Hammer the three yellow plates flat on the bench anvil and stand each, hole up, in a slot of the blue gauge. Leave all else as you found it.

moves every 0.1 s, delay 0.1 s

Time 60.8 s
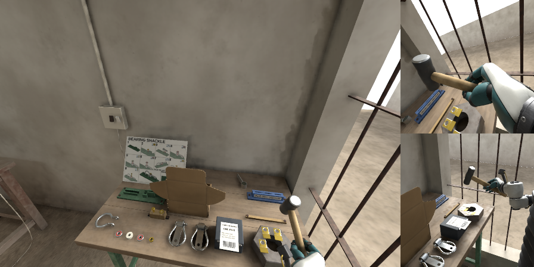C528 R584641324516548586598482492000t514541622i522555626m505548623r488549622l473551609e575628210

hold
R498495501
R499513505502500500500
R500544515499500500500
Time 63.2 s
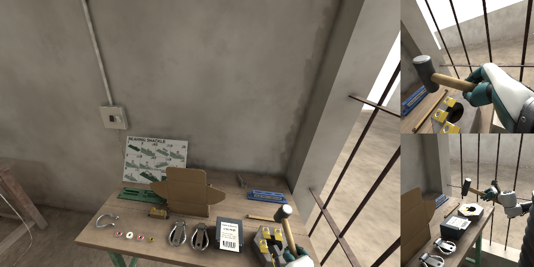C528 R585653328518552583598481491000t513541622i522555625m505549623r488549622l472550608e571631214

R497476493
R498494500
hold
hold
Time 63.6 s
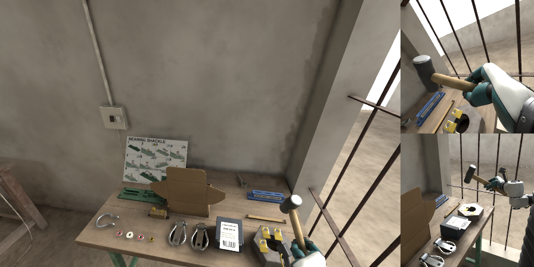C528 R584640324518547586598482489000t512541622i522556625m505549623r488549622l472550608e574628211

R500527511500501498500
R501563518494502498500
R500600505480502501500
R497599489474500504500
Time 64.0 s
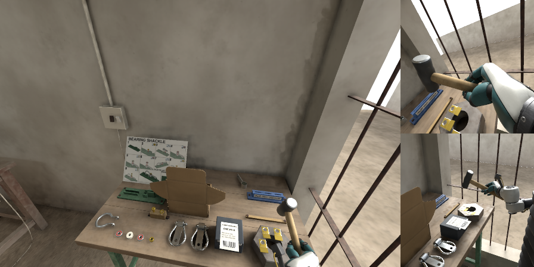C528 R585659329521554581597479489000t512541622i522556625m505549623r488549622l472550608e567633217

R498522493495500502500
R500426509523500497500
R500391503528500496500
R496402488521500497500t509530486i498482492
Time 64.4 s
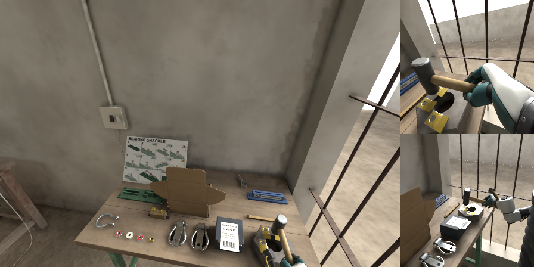C528 R585666327520560577597479490000t510539623i522556626m505549623r488549622l472550608e568633216

R496446483t506528487
R497476493506500499500
R498494500
hold
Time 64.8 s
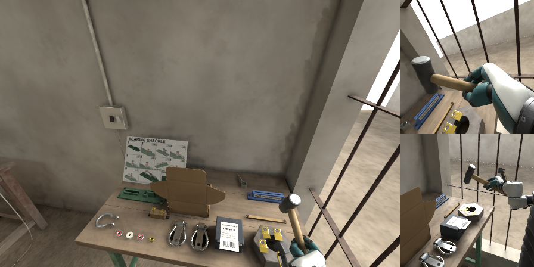C528 R584640324521547585597479487000t511540623i524555626m505549623r488549622l472550608e573630212

hold
R500527511501502500500
R502562517496503500500
R500600505481503503500l502500500
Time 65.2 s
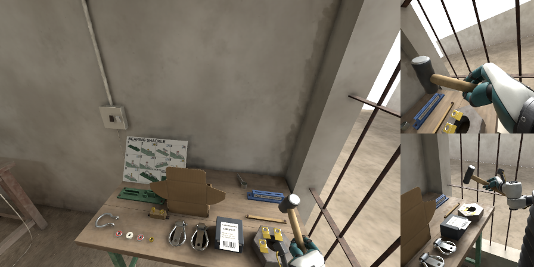C528 R585648327523549584597479486000t512540623i524555625m505549623r488549622l473550608e569632216

R497600489474501505500
R498522494495500501500
R500427509523500496500t507529486l499501500
R499392502528500496500
